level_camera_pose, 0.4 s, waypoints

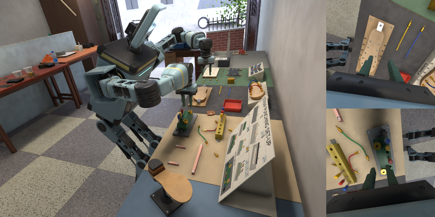R 75 521 984, 0 100 2, -93 -1 37, 28. L 257 490 1374, 1 100 0, 97 -1 -24, 43. Base. Camera 1443, -6 47 88, 99 12 0
R519630496500600502407499537028 L564622593501600500597499476043 B500500500

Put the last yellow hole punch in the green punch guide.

R556634486501600501407500537028
